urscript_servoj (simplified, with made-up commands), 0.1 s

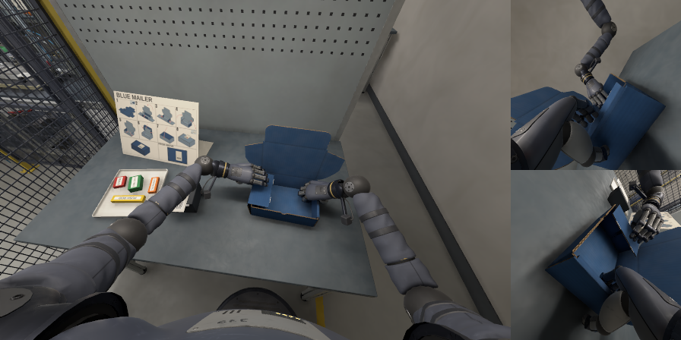R joints 14 27 -19 93 52 -69 -72, 517 -199 19, 30 -14 -94, 16 98 -9, 42, tips 15 14 125, 22 62 123, 4 79 125, -13 79 121, -27 82 109. L joints 34 22 -41 68 110 -63 -112, 545 27 76, 28 -58 -77, 31 81 -50, 53, tips 15 -13 124, 21 -83 125, 4 -80 125, -12 -76 122, -27 -78 109. Torso joints 824. Base. Head 4 51. Camera 122 8 680, 63 5 -77, 8 -100 0
right: servoj([0.2508, 0.4676, -0.3335, 1.6231, 0.9091, -1.2089, -1.2514])
right: rq_move(144)
right: set_thumb([0.015, 0.014, 0.125])
right: set_index([0.022, 0.062, 0.123])
right: set_middle([0.004, 0.079, 0.125])
right: set_ring([-0.013, 0.079, 0.121])
right: set_little([-0.027, 0.082, 0.109])
left: servoj([0.5872, 0.3919, -0.7148, 1.1807, 1.9163, -1.0936, -1.9543])
left: rq_move(113)
left: set_thumb([0.015, -0.013, 0.124])
left: set_index([0.021, -0.083, 0.125])
left: set_middle([0.004, -0.080, 0.125])
left: set_ring([-0.012, -0.076, 0.122])
left: set_little([-0.027, -0.078, 0.109])
set_torso([0.824])
set_base([0.000, 0.000, 0.0000])
set_head([0.0756, 0.8891])

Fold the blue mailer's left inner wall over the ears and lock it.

right: servoj([0.2535, 0.4637, -0.3447, 1.5874, 0.8969, -1.2009, -1.2679])
right: rq_move(122)
right: set_index([0.024, 0.080, 0.127])
right: set_ring([-0.012, 0.079, 0.121])
right: set_little([-0.028, 0.082, 0.109])
left: servoj([0.5931, 0.3794, -0.7273, 1.1761, 1.8985, -1.0837, -1.9484])
left: rq_move(156)
left: set_thumb([0.015, -0.018, 0.124])
left: set_index([0.021, -0.078, 0.125])
left: set_middle([0.004, -0.079, 0.125])
set_torso([0.823])
